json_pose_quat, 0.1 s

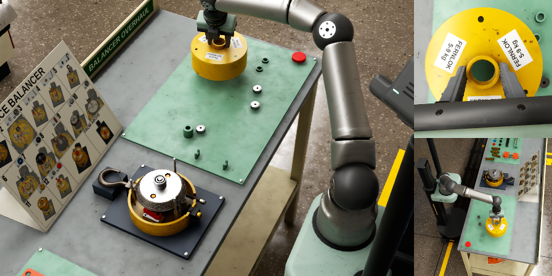R 574 -385 1064, 6 -31 -95, -98 -18 0, 46. Camera -28 951 2236, 29 -60 -74, -91 -42 -1
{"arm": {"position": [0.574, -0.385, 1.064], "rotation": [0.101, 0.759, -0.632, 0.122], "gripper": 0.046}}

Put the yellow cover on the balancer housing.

{"arm": {"position": [0.565, -0.335, 1.080], "rotation": [0.102, 0.753, -0.639, 0.121], "gripper": 0.036}}
